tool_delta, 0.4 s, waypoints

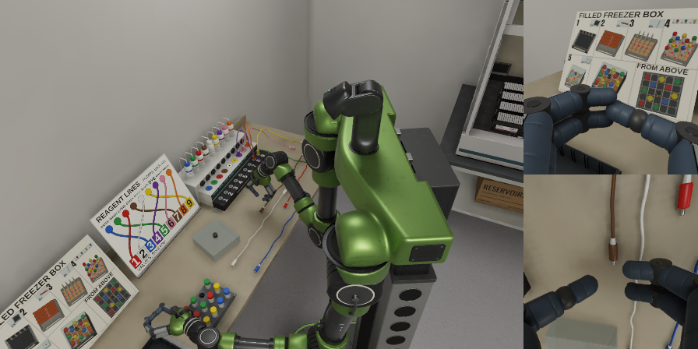R -95 1242 1236, -7 100 -7, 90 3 -43, 22, tips 0 -20 129, 12 19 131, -12 19 131. L -460 1168 636, -100 2 8, 8 7 99, 0, tips 0 5 128, 12 -4 131, -12 -4 131. Base. Camera 2121, -5 67 74, 100 7 0

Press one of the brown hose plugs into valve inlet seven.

R498503531497497505499t500500500i500500500m500500500 L500500500t500501500i500501500m500501500 B500500500
